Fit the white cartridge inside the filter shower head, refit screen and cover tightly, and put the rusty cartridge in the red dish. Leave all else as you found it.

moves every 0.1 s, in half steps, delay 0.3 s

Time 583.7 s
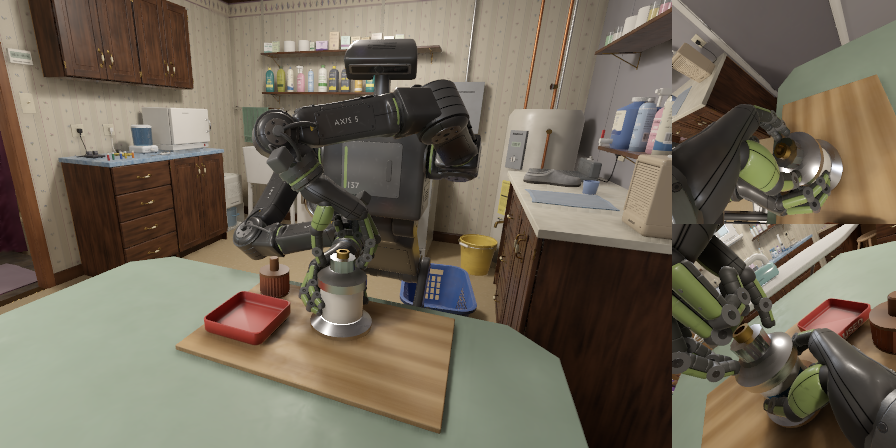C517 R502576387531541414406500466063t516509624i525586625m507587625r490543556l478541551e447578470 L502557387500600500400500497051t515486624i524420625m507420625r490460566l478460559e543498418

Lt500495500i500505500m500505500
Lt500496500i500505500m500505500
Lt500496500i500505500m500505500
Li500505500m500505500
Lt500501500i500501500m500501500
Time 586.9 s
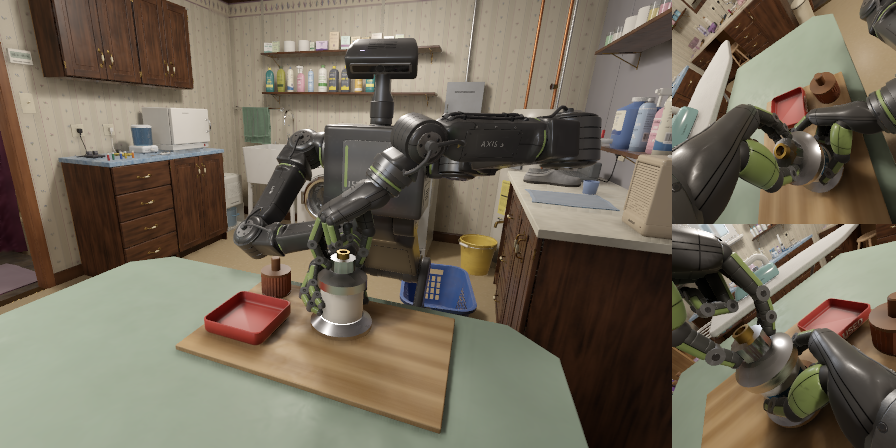C517 R502576387531541414406500466063t516509624i525586625m507587625r490543556l478541551e447578471 L502557387500600499600500492034t515478624i524430625m506429625r490457556l478458551e597509408

L501504499503606497500e388514497
L501502499503606497500
L501502499501600496500
L501500501500564497500
hold
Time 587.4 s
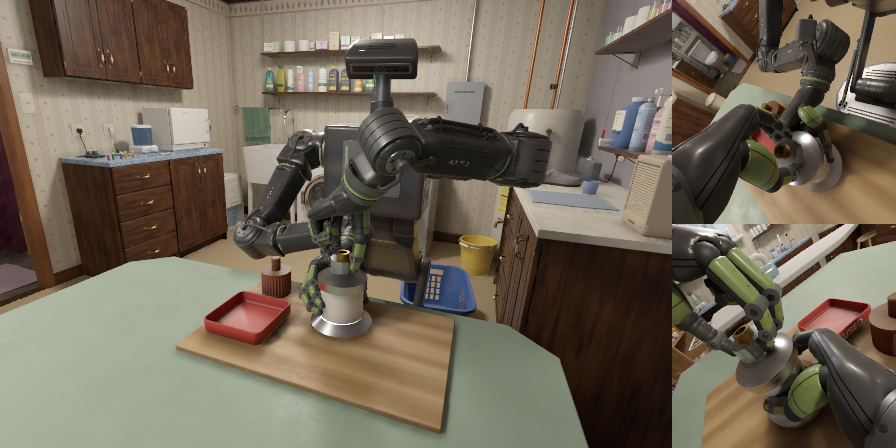C517 R502576387531541414406500466063t516509624i525586625m507587625r490543556l478541551e447578471 L503557386499600500551500414034t515478624i524430625m506429625r490457556l478458551e575517404

L503500500501504499500
hold
L501500501499500499500
hold
hold
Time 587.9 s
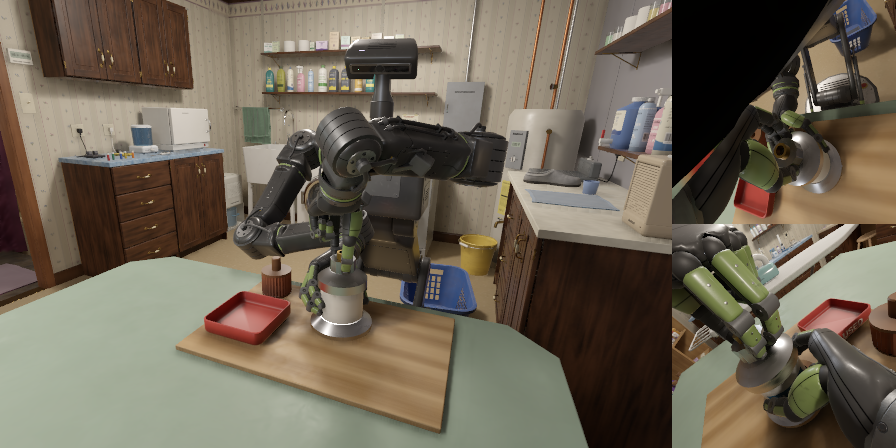C517 R502576387531541414406500466063t516509624i525586625m507587625r490543556l478541551e447578471 L503557386500600501515501401034t515478624i524430625m506429625r490457556l478458551e559517407

Lt501477494i498512497m500512496
L500500503500496500500t500491498i499505499m500505499
L500500503500488500500t500501500i500499500m500499500e511494497
L501500501499478499500t500503500i500497500m500497500
L500500500497444500500t501504500i500495500m500495500
L499500501499410501500t501508500i500491500m500492500r500501502l501502502
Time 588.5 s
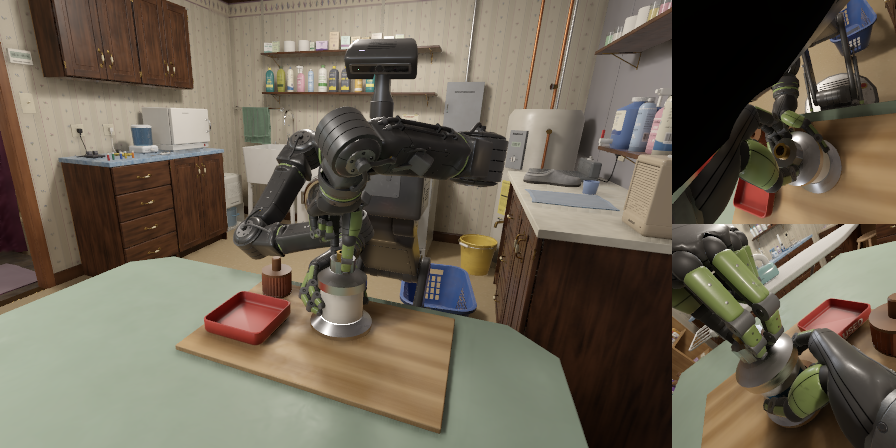C517 R502576387531541414406500466063t516509624i525586625m507587625r490543556l478541551e447578471 L503557387500600500516500401035t514479624i524430625m506428625r490457556l478458551e559517407

L502498504499394501500t501506500i499491500m500494500r500502506l500502505e620498495
L502498504499390501500t501503500i499496500m500497500r500501504l500501504e618482506
L499496504500394503500r500501503l500501503
L497496503500398503500i500502500m500501500r500502504l500500502e578466519
L497496503497406503500e556448522
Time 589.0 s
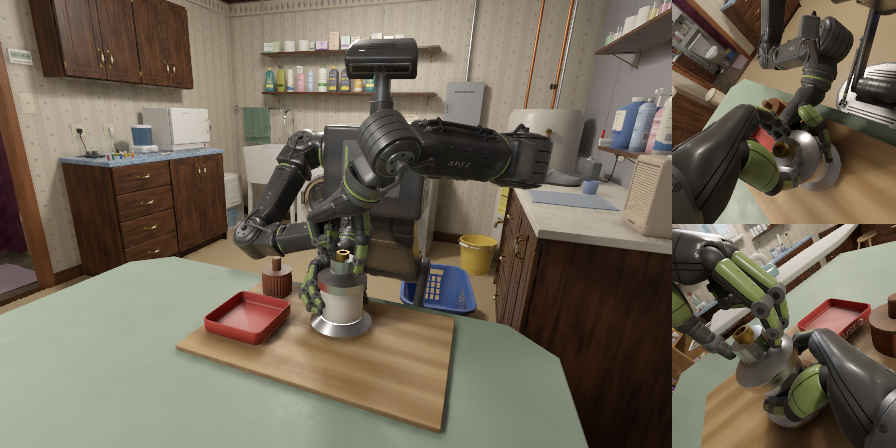C517 R502576387531541414406500466063t516509624i525586625m507587625r490543556l478541551e447578471 L503558386502600499577498436053t515487624i524419625m506419625r490459560l478460554e585515405

L499496504497418503500l501500502e533438523
L500498503499424501500r500500502
L499498501500424500500l500500502
L499498501500424500500r500499501l500500502
Rt505557478i496468493 L499496501499422501500
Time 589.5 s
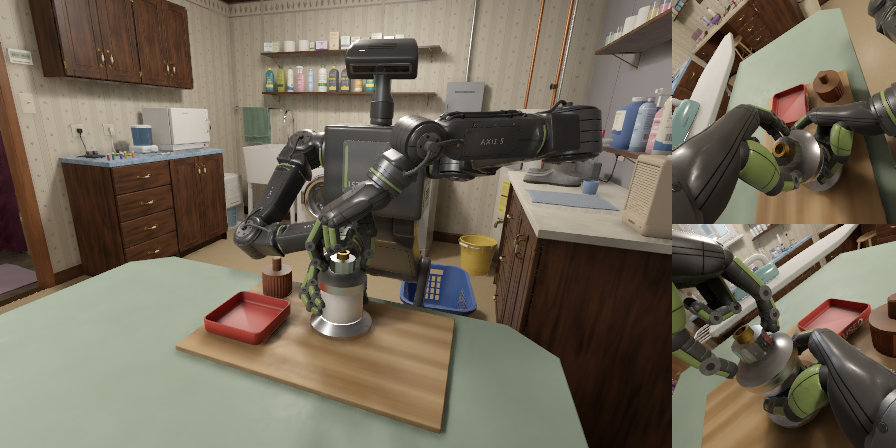C517 R502576387531541414406500466063t516509624i525586625m507587625r490543556l478541551e447578471 L503557387501600499599499512052t515487624i524420625m506420625r490461564l478461557e598504409

L499496501499416501500e465476503
L497496503499412501500
L497498503499404501500
L497496500497396500500
L497496500497392500500e397478510
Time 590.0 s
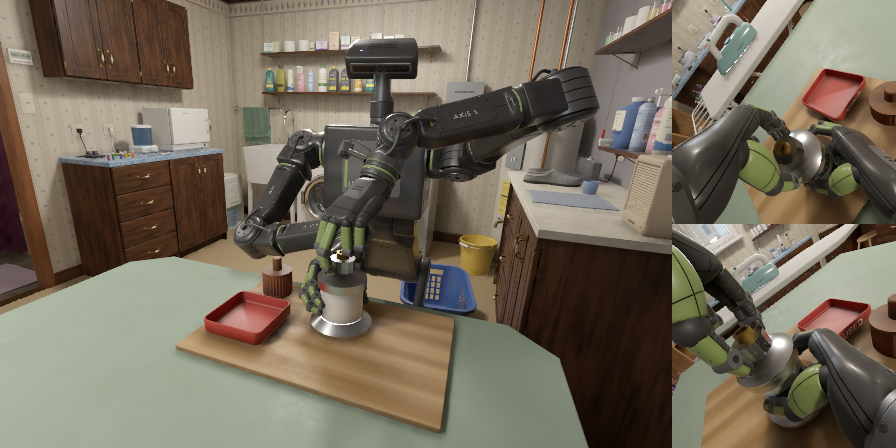C517 R502576387531541414406500466063t516509624i524586625m507587625r490543556l478541551e447578471 L503557387501600500566500575052t515487624i524420625m506420625r490460566l479461560e593492413

L497496503500390500500
L499496504500392500500e400500513
L499498504500392500500
L499498504499392501500e413518514
L500500503499392501500
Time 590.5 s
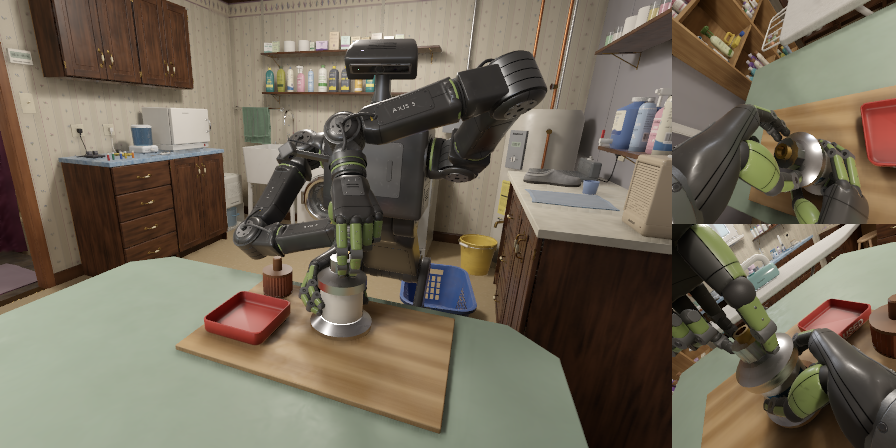C517 R502576387531541414406499466063t516509624i524586625m507587625r490543556l478541551e447578471 L502557387500600500465500594052t515487624i524420625m506420625r490460566l479461560e564487415

L499498504499394501500
L500498503500396500500
L500498503500430500500
L500498503500474500500
hold
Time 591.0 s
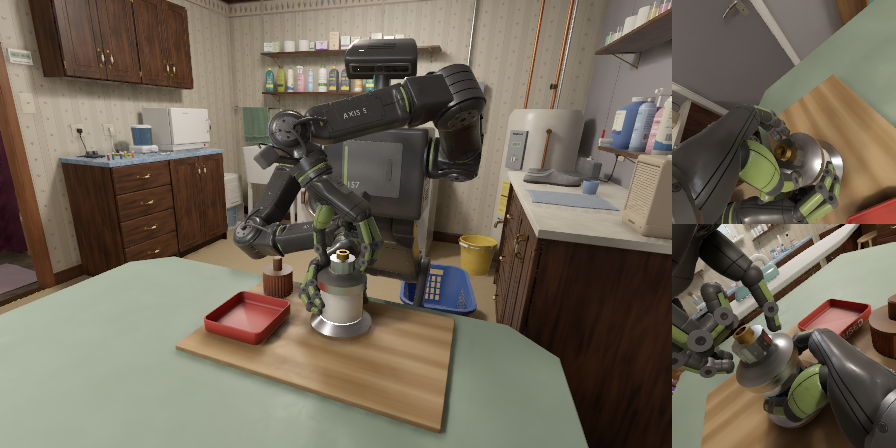C517 R502576387531541414406499466063t516509624i524586625m507587625r490543556l478541551e447578471 L502557387500600500402500519052t515487624i524420625m506420625r490460566l479461560e545496417

L501498501
hold
hold
Lt500495500i500505500m500505500
hold
Lt500495500i500505500m500505500
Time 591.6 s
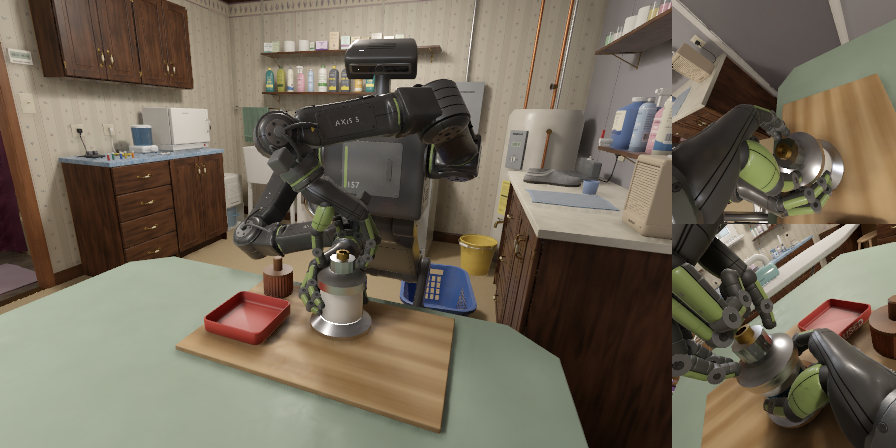C517 R502576387531541414406499465063t516509624i524586625m507587625r490543556l478541551e447578471 L502557387500600500400500498052t515487624i524420625m506420625r490460566l479461560e543498417

Lt500496500i500505500m500505500
Lt500496500i500505500m500505500
Lt500501500i500505500m500505500
Lt500498500i500501500m500502500
Lt501486498i499505499m500506498r500500498l500500498
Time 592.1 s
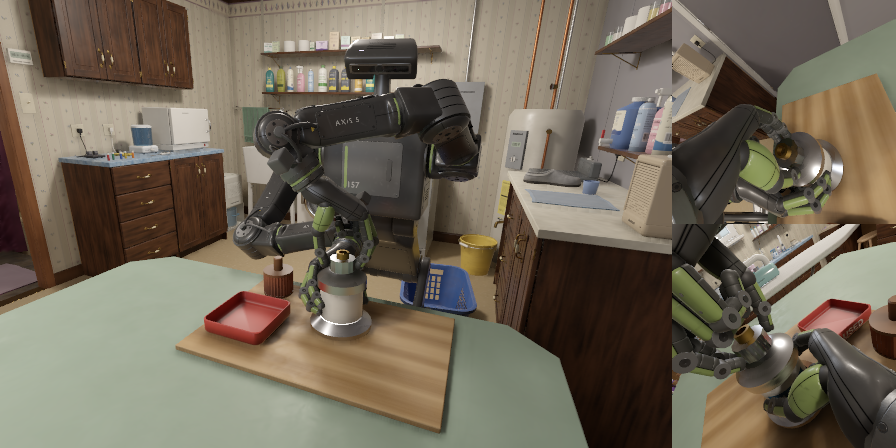C517 R502576387531541414406499465063t516509624i524586625m507587625r490543556l478541551e447578471 L502557387500600500400500498039t515481624i524428625m506428625r490460566l479461560e543498417

Lt502475494i499510497m499510496r500500497
Lt502471492i499513497m499513495r500500497l501500497
Rt504558478 L501498501500510500500i499513497r500500497
L501500501500534500500t502471492i498515497m500515495r500500497l501499497
L501500501500560500500i498515496r500500497
L503502500500584500500m500514495r500500497l500500498
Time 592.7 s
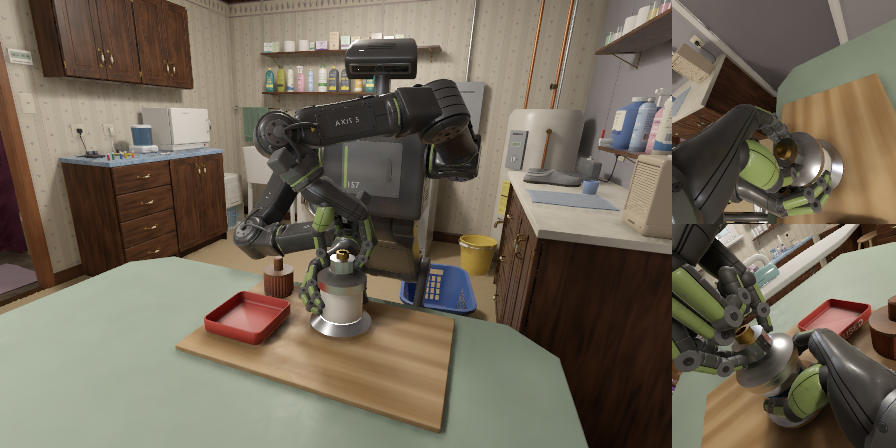C517 R502576387531541414406499465063t516509624i524586625m507587625r490543556l478541551e447578471 L502557387500600501400500499035t515479624i524429625m506430625r490460563l479461557e543498417

L500502500501598499500r500499497l500500498
L500502500501604499500
L501502501501604499500l500499498
L501502501501604499500r499499499
L501504501501604499500
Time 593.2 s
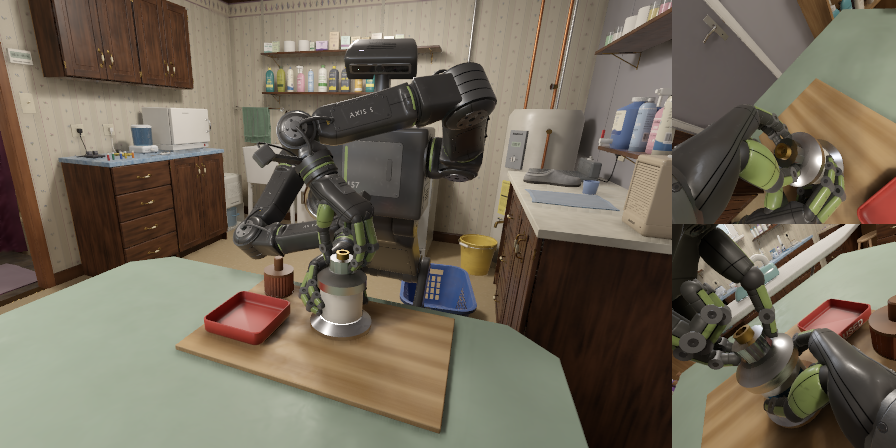C517 R502576387531541414406499466063t516509624i524586625m506587625r490543556l478541551e447578471 L502557387500600500423500564034t516479624i524430625m506430625r491460558l479460553e553492416

L501504501501604499500
L501504501503604500500r500499499l500499499e599520491
L500504503503604500500
L502506504501602499500
L503506503501592499500e566536496
